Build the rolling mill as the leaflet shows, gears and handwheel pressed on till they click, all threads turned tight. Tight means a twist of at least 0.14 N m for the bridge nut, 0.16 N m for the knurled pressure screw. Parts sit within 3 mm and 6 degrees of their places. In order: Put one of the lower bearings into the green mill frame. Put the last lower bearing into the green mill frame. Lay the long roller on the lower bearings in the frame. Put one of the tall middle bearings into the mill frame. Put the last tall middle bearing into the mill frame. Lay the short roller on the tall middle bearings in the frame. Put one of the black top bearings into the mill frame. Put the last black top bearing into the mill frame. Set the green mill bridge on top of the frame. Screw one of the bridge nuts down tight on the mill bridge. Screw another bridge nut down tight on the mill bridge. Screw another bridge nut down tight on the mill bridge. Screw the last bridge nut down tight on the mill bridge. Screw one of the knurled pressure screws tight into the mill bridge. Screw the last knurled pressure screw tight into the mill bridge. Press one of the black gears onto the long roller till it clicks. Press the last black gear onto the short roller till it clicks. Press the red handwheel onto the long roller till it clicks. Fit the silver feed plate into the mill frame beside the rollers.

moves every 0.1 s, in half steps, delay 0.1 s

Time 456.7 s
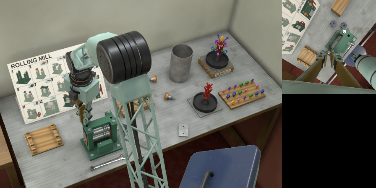C548 R457859538500600499575500434012e498696461

R500498503503582500500
R502498503501582502500
R502498503500582500500
R501498502500582500500
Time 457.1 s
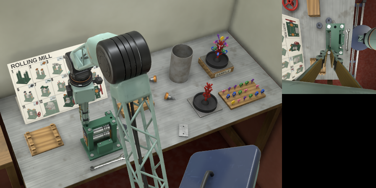C548 R457859538500600500523500403012e498696461

R501498502502582499500
R501498502502582499500
R501498502500580500500
R501498502500580500500
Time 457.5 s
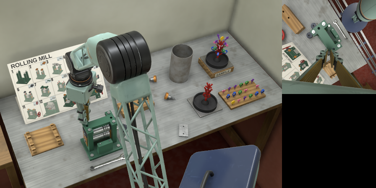C548 R457859539500600500462500408012e498696461

R501498502500572500510
R500498500500540500509
hold
R500498500500500500500
